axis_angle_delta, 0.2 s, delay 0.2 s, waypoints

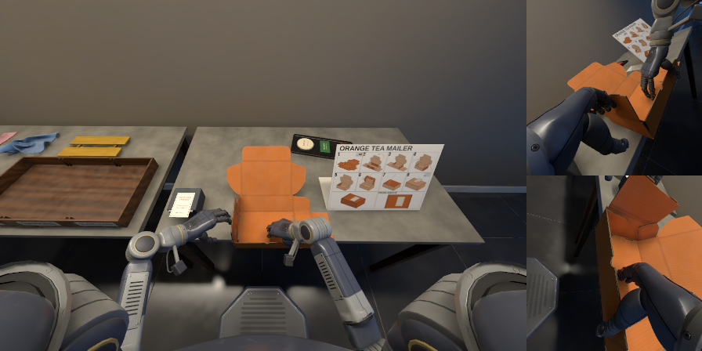R 328 -72 827, -8 -13 -99, 57 80 -15, 96, tips 15 -9 123, 21 106 124, 4 106 126, -12 107 122, -28 103 103. L 339 148 920, 16 -37 -92, -70 61 -37, 64, tips 15 -7 124, 21 -86 125, 4 -87 125, -13 -88 122, -28 -89 109. Base. Head 0 52. Camera 103 0 1526, 62 0 -78, 0 -100 0

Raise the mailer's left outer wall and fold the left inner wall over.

right position: -0.4 -0.2 -1.1; rotation: -0.68 0.73 0.12 3.4; thumb: -0.1 0.2 0.1; index: 0.0 -0.1 0.0; middle: -0.1 0.8 -0.1; ring: 0.0 0.0 0.0; little: 0.0 0.1 0.0
left position: 1.6 -3.3 -1.0; rotation: 0.22 -0.33 -0.92 23.0; gripper: 6.4; thumb: 0.0 0.1 0.0; index: 0.0 -0.1 0.0; middle: 0.0 0.0 0.0; ring: 0.0 0.0 0.0; little: 0.0 0.0 0.0
base: 0.0 0.0 0.0
